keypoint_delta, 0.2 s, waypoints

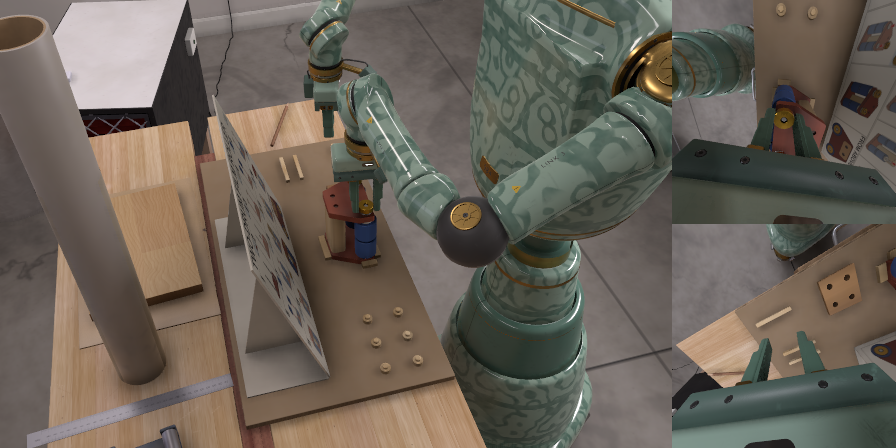R -41 846 1164, 0 100 0, -1 0 -100, 36. L 27 810 882, 0 100 0, -100 0 -10, 26. Base. Camera 959, -2 70 72, 100 3 0

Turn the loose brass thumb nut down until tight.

R500500500 L501501500526501507474501494 B500500500
